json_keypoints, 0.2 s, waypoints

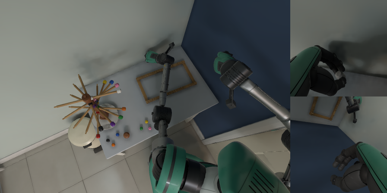R 514 83 499, 66 -63 -40, 29 71 -64, 16, tips 15 32 125, 24 62 125, 6 62 125, -10 40 66, -22 39 59. L 724 469 41, 27 9 -96, -16 -98 -14, 11, tips 16 -34 123, 24 -59 124, 6 -61 125, -10 -43 56, -22 -42 51. Base. Camera 86 304 1079, 32 11 -94, 30 -95 -1
{"right": {"points": [434.1, 158.6, 547.3, 508.5, 70.1, 510.6, 519.0, 95.5, 488.0], "thumb": [15.1, 31.5, 124.5], "index": [23.6, 62.1, 125.5], "middle": [6.2, 62.2, 125.1], "ring": [-10.1, 40.1, 65.8], "little": [-21.6, 39.2, 59.3]}, "left": {"points": [692.5, 458.1, 156.6, 721.9, 454.2, 39.3, 726.8, 484.6, 43.6], "thumb": [15.6, -33.9, 123.4], "index": [23.8, -59.1, 124.5], "middle": [6.1, -60.8, 124.9], "ring": [-10.4, -42.9, 55.7], "little": [-21.9, -41.6, 50.9]}, "base": [0.0, 0.0, 0.000]}

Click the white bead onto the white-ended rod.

{"right": {"points": [434.0, 158.6, 547.2, 508.4, 70.0, 510.7, 519.0, 95.5, 487.9], "thumb": [15.3, 31.3, 124.6], "index": [23.6, 61.9, 125.5], "middle": [6.2, 61.4, 125.1], "ring": [-10.1, 40.1, 65.9], "little": [-21.3, 39.1, 59.0]}, "left": {"points": [692.0, 458.0, 162.1, 722.0, 459.4, 45.5, 725.2, 478.9, 48.3], "thumb": [16.6, -52.9, 116.4], "index": [21.8, -50.1, 121.5], "middle": [6.1, -49.8, 119.9], "ring": [-10.6, -43.4, 55.4], "little": [-21.8, -42.2, 51.1]}}
